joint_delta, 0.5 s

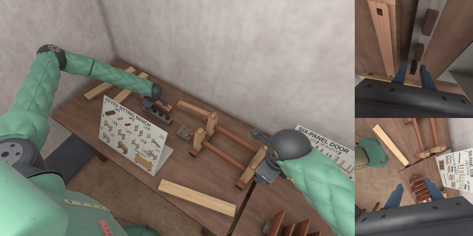R joints 136 55 -128 131 -77 72 157, 593 -240 531, 14 0 -99, 99 0 14, 58. L joints 77 59 -112 97 64 -75 -31, 689 502 71, -6 35 -93, -98 -18 -1, 33. Torso joints 873. Base. Camera 234 -222 1193, 38 40 -83, 71 -70 -1

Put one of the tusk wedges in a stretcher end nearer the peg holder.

L500500500500501500499467 B500500500
